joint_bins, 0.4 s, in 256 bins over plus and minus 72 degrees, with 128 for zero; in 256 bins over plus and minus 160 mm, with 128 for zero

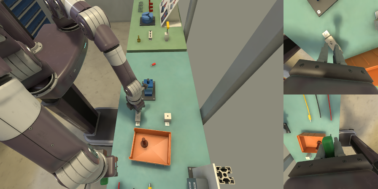R joints 45 25 31 93 0 31 -142, 336 -462 1093, 0 0 -100, -99 -13 0, 24. L joints -45 74 11 65 0 30 -90, 398 -149 905, -1 1 -100, 70 -72 -1, 21. Torso joints 904. Base. Camera 479 -482 1602, -7 53 -85, 100 4 -6

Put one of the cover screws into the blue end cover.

128 128 128 128 128 128 128 0 128 133 127 123 128 128 128 52 128 128 128 128
